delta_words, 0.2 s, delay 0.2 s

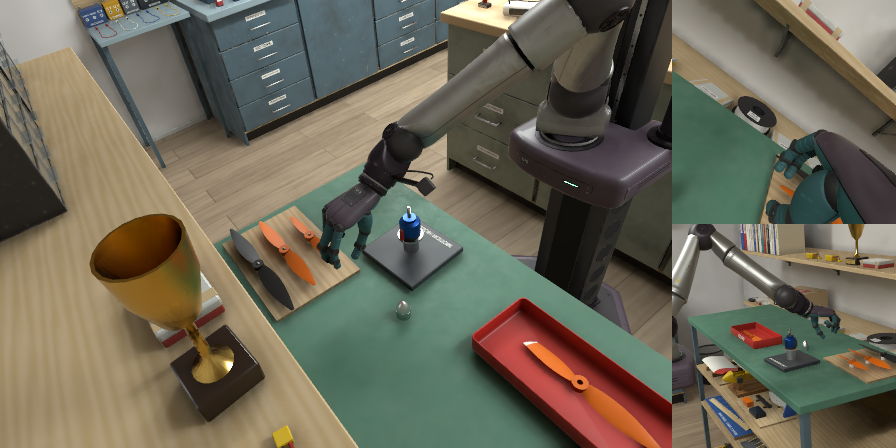R -79 620 595, -24 95 -20, -79 -31 -53, 32, tips 15 23 124, 24 70 126, 7 70 126, -10 40 66, -21 39 59. Camera 711, -10 67 74, 99 15 0

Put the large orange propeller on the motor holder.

R left 97 down 6 away 69 tipaway 8 cw 1 tipright 9 open 1t500500500i500500500m500501500r500500500l500500500
